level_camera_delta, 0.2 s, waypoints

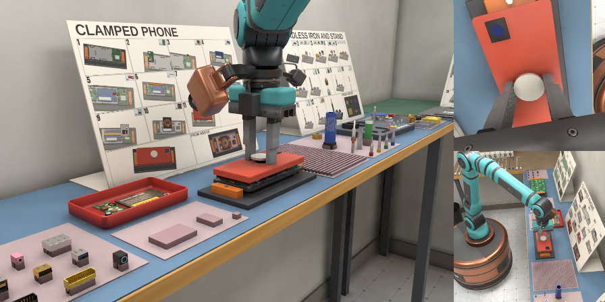R 59 190 733, 0 100 0, 76 0 -65, 35. Camera 248, 0 24 97, 100 1 0

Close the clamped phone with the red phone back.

R500511500501500500491
